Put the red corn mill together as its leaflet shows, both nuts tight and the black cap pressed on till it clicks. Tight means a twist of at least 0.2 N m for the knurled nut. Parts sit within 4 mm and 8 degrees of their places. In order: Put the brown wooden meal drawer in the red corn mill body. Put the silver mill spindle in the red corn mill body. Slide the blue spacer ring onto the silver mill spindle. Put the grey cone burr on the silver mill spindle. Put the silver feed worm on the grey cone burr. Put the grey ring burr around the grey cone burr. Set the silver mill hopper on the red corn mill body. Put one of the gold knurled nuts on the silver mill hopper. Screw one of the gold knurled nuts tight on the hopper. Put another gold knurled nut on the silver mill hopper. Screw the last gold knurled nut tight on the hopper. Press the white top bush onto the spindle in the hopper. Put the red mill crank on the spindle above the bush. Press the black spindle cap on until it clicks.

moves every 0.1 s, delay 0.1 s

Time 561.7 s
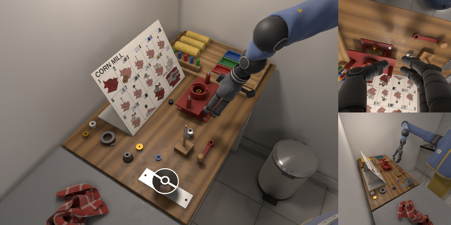C551 R538678411472595517460505409032t500472676i515527678m485526678e662573432

R464472468494491485500e428462496
R463474467493491486500e429468492
R463477466493491487500e432475490
R465484467494493489500e438473485
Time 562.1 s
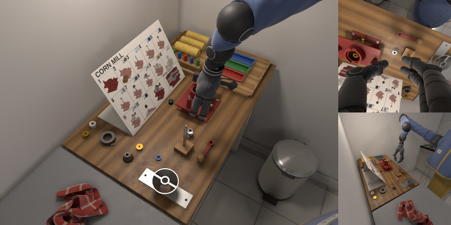C551 R523667397491599506473503404032t500472676i515527678m485526678e632557431

R469493470496495492500e447468480
R478501479e464477484
R488508488499499499500e481495495
R496509495
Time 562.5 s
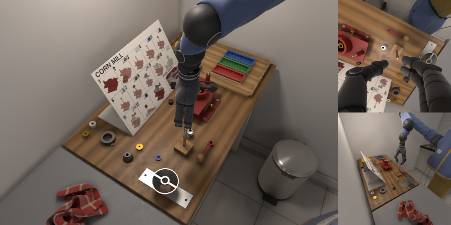C551 R512666387500600501479501402032t500472676i515527678m485526678e608544423

R499505498
hold
hold
hold
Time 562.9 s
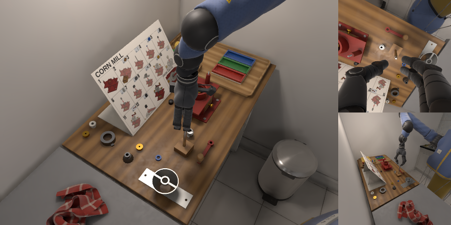C551 R511668386500600500479500402032t500472676i515527678m485526678e606545424

hold
R500501498500494500500
R500503497500486500500
R499504497500478500500
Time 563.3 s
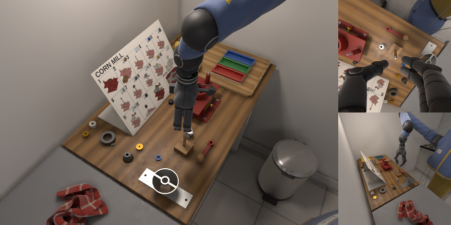C551 R511668386500600500485500401032t500472676i515527678m485526678e606545424

R499504497500473500500e498500499
R499506497500473500500e497500499
R500509497500477500500e497503501
R500517498500487500500e496510505
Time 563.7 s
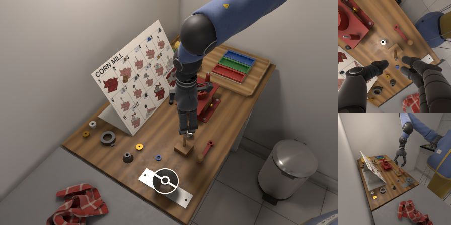C551 R511671385500600500523500403032t500472676i515527678m485526678e604545423

R500525499500496500500e493516507
R500528499e492519508
R500528498e493520509
R500527498e494520509
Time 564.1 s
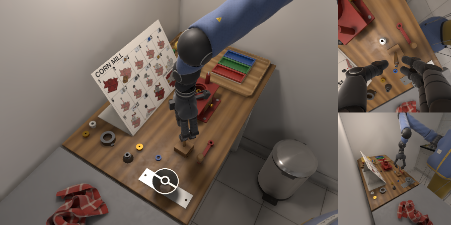C551 R511682385501600500530500405032t500472676i515527678m485526678e601550425

R500524498e494518507
R500518498e496514505
R500512499t500503500i500496500m500496500e498510504
R500505499t500504500i500495500m500495500
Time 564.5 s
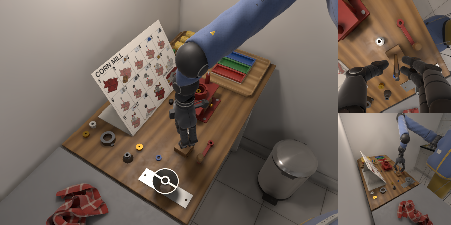C551 R511692385500600500530500405031t500472676i515527678m485526678e597557427

Ri500495500m500495500
Rt500504500i500495500m500495500
R500499499t500504500i500495500m500495500
Rt500504500i500495500m500495500
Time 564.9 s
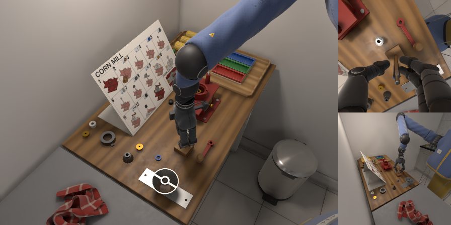C551 R511693385500600500530500404020t500477676i515521678m485520678e597558428

Rt500504501i500495500m500495500
Rt500504501i500495500m500495500
Rt500504500i500495500m500495500
Rt500506500i500495500m500495500
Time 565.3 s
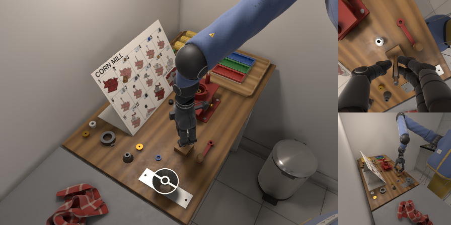C551 R511693385500600500530500404010t500482677i515515678m485514678e597558428

Rt500506500i500495500m500495500
Rt500505500i500495500m500495500
Rt500503498i500496498m500498499
Rt500510495i500491496m500494497
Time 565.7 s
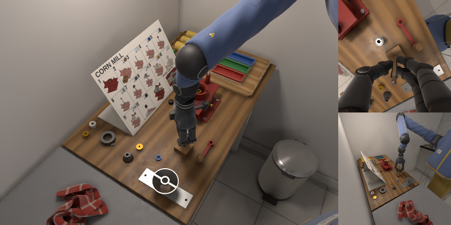C551 R511693385500600500530500404001t500487677i515512679m485508678e597558428

Rt500516491i500486493m500489494
Rt500517491i500484492m500489494
Rt500516492i500482492m500492496
Rt500515493
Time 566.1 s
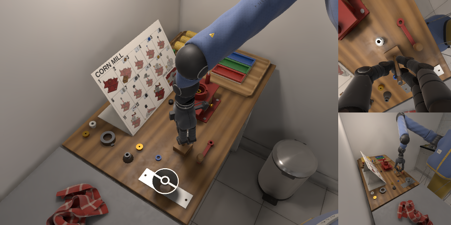C551 R511693385500600500530500404000t500490675i515512678m485501674e597558428

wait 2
R500489498
R500479498
R500472499
R500471499500499500500e510485495
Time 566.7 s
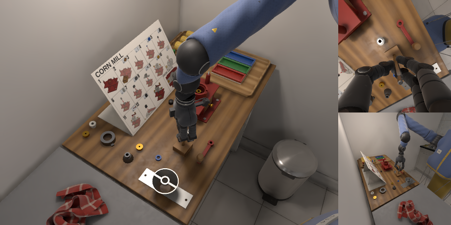C551 R511686385500600500530500404000t500490675i515512678m485501674e600554427

R500469502e513483495
R502467507499497500500e516483494
R505465519499492499500
R509466532500488498500
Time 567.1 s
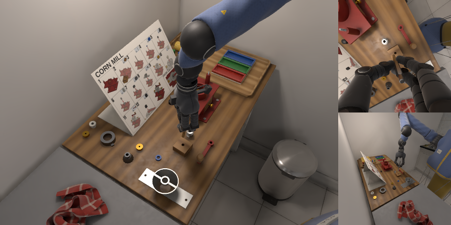C551 R512675388500600499533500406000t500490675i515512678m485501674e604548425

R512470541500484498500
R513475544499482498500e526488497
R513480546499481498500e521490496
R513483548500481498500e517492497
